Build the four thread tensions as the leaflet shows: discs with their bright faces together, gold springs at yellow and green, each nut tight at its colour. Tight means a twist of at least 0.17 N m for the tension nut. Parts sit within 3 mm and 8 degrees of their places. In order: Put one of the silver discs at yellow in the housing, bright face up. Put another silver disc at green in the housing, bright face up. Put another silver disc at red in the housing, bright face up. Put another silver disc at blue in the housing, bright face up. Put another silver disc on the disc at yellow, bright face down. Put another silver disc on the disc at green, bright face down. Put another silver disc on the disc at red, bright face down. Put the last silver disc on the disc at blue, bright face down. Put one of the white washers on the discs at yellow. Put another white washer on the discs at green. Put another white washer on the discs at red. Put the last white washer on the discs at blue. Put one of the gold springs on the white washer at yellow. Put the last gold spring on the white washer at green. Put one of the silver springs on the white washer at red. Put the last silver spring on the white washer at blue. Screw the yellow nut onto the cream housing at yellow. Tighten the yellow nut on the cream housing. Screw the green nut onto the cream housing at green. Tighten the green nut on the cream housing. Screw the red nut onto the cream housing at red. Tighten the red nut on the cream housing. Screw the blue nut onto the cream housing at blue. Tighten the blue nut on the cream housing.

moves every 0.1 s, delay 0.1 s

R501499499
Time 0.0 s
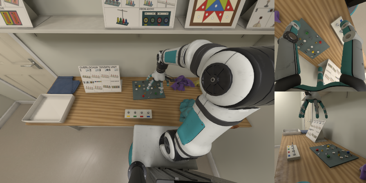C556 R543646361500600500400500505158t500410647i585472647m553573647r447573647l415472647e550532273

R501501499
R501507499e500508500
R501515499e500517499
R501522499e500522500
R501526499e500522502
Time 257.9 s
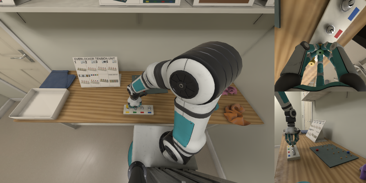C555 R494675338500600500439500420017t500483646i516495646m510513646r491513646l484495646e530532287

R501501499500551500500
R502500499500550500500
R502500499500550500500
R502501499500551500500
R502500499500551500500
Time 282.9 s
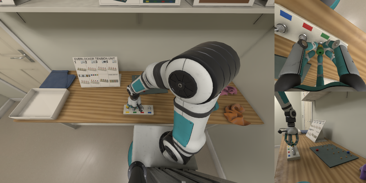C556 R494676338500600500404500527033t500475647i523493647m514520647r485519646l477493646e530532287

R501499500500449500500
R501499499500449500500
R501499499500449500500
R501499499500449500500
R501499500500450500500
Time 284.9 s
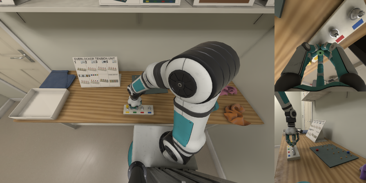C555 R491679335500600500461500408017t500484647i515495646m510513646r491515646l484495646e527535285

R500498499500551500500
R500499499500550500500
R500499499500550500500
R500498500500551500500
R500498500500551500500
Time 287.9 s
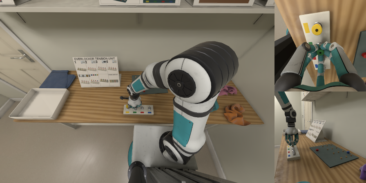C555 R494676338500600500592500540017t500484647i515493646m512512646r492515646l484497646e530532288

R501498500500506500500
Ri484515488r504480489
hold
Ri485516488m480490488r503479489l521495489
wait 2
Rt501515492i485517488m479490488r503479488l521494488
hold
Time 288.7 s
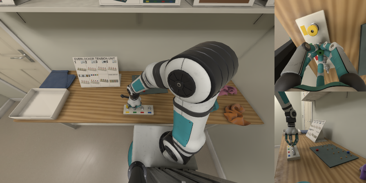C556 R494676338500600499595500533017t500484647i515493646m512512646r492515646l484496646e530532288

hold
Rt500508496i491509494m490493494r504489494l512499494
Rt500501500i499501500m499499500r500499500l501501500
Rt500499500i501500500m501500500r500501500l500501500
Rm500501500r499500500l499500500
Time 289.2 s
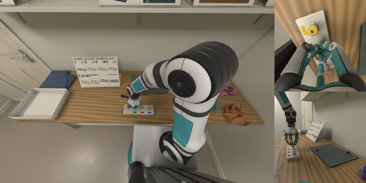C556 R494676338500600499595500532021t500482648i516492647m513513647r491517647l482496647e530532288

Rt500499499i501501499m499501499l500499499
Ri501500499m500502499r499500499l500499499
Rt500496499i504499499m502504499r497503499l497498499
Rt500492499i507499500m503507500r494505499l493496499
Rt500494499i506500500m502505500r495504500l494497500
Rt500497500m500503501r497502501l497498501
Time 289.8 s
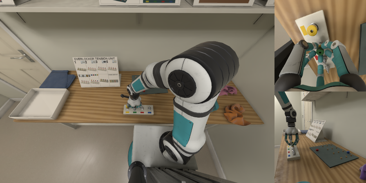C556 R494676338500600499595500532033t500475646i522492646m515519646r486520646l477493646e530532288

Rr500500501
hold
Rt500501500r500499500l501500500
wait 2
R501498499
R501496499
R501493499
R501490499l501500500
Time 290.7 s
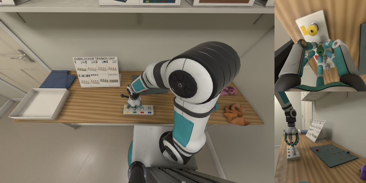C555 R490678335500600499595500533033t500476646i523492646m515519647r485520647l476492647e527535284

R501488500501497500500
R502487501500493500500
R503489503500487500500
R504491508500481500500
R506493512500475500500
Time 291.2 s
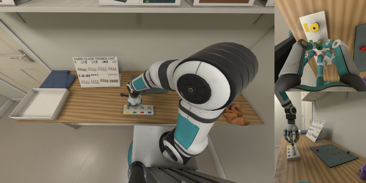C555 R495669339500600500589500545033t500476646i523492646m515519647r485520647l477492647e534530283

R508495516500471500500
R510497520500466500500
R511498523500462500500
R512499525500459500500
R513499526500457500500
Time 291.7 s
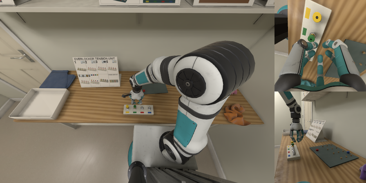C555 R499667350500600500545500589033t500476646i523492646m515519647r485520647l477492647e534532289

R513499526501456500500
R513499525501456500500
R513499525500455500500
R512499525500454500500
R512499525501454500500
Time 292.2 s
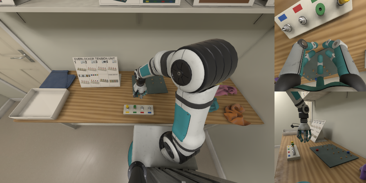C555 R502670362500600499462500592033t500476646i523492646m515519647r485520647l477492647e531538295

R513499525501453500500
R513500526501453500500
R513500525501454500500
R512501523501456500500
R510502520501458500500
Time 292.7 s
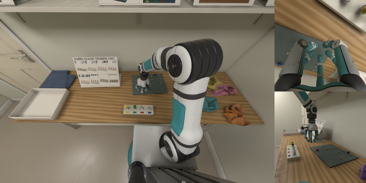C555 R508671376499600500404499529033t500476646i523492646m515519647r485520647l477492647e532542303

R508504516500461499500
R507505512500465499500
R505505509501470500500
R504505505501475500500
R502504502500481500500
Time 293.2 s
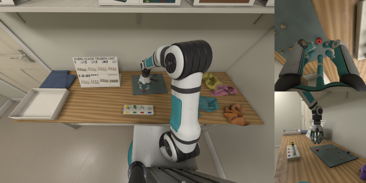C555 R512674384500600500407500463033t500476646i523492646m515519647r485520647l477492647e532545309

R501503500500488500500
R501502499501493500500
hold
hold
hold
